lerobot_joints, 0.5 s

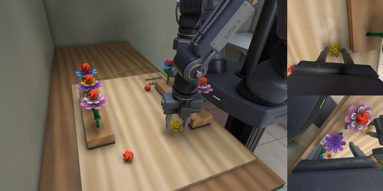R joints -60 28 -21 117 -7 50 87, 312 -7 165, 0 0 -100, 67 74 0, 94. L joints -22 40 -20 114 0 31 81, 407 136 44, -3 -12 -99, -96 26 0, 47. Torso joints 510. Base. Camera 681 511 432, -32 -79 -53, -93 37 2
{"right_j1.pos": -59.8, "right_j2.pos": 27.6, "right_j3.pos": -21.4, "right_j4.pos": 117.0, "right_j5.pos": -7.3, "right_j6.pos": 50.1, "right_j7.pos": 87.1, "right_grip.pos": 85, "left_j1.pos": -22.4, "left_j2.pos": 39.5, "left_j3.pos": -20.3, "left_j4.pos": 114.2, "left_j5.pos": -0.1, "left_j6.pos": 31.4, "left_j7.pos": 81.3, "left_grip.pos": 43, "t1.pos": 509.5, "forward.pos": 0.0, "left.pos": 0.0, "turn_left.pos": 0.0}

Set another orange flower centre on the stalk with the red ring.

{"right_j1.pos": -40.7, "right_j2.pos": 21.0, "right_j3.pos": -17.9, "right_j4.pos": 110.9, "right_j5.pos": -11.9, "right_j6.pos": 62.2, "right_j7.pos": 37.6, "right_grip.pos": 49, "left_j1.pos": -32.5, "left_j2.pos": 24.1, "left_j3.pos": -24.2, "left_j4.pos": 109.8, "left_j5.pos": -4.0, "left_j6.pos": 52.1, "left_j7.pos": 87.2, "left_grip.pos": 42, "t1.pos": 509.5, "forward.pos": 0.0, "left.pos": 0.0, "turn_left.pos": 0.0}
